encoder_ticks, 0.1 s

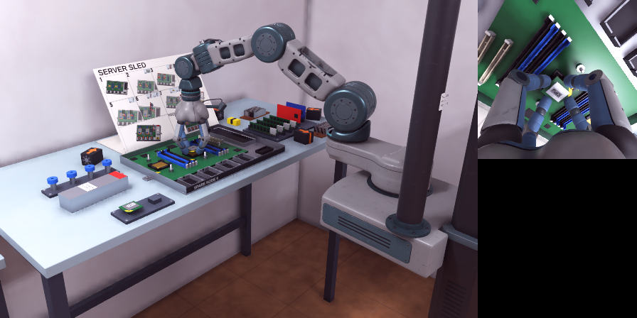R joints -1 -20 49 66 0 65 -75, 690 180 36, 0 0 -100, -10 99 0, 40, tips 0 -29 157, 28 0 157, 0 31 157, -28 0 157. Torso joints 581. Base. Camera -467 972 584, 70 -60 -39, -65 -76 0
2038,1819,2606,2802,2050,2783,1194,40,0,-29,157,28,0,157,0,31,157,-28,0,157,581,0,0,2048

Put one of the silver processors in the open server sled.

2038,1820,2608,2803,2050,2780,1193,26,0,-23,155,19,0,154,0,22,154,-19,0,154,581,0,0,2048
